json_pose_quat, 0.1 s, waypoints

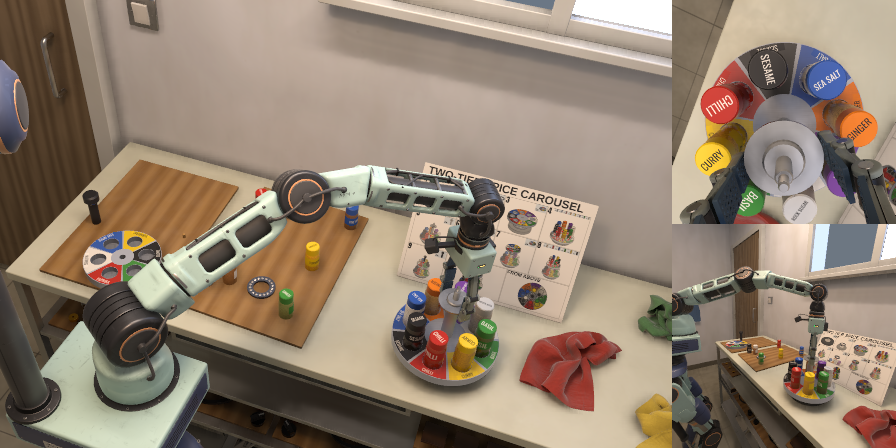R 470 -503 186, 0 0 -100, 77 64 0, 70. Base. Camera -556 -506 1302, 70 19 -68, 32 -94 6
{"arm": {"position": [0.470, -0.503, 0.186], "rotation": [0.002, -0.425, -0.905, 0.000], "gripper": 0.070}, "base": [0.000, 0.000, 0.000]}

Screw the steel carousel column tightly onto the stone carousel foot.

{"arm": {"position": [0.471, -0.502, 0.185], "rotation": [0.004, -0.420, -0.908, 0.003], "gripper": 0.082}, "base": [0.000, 0.000, 0.001]}
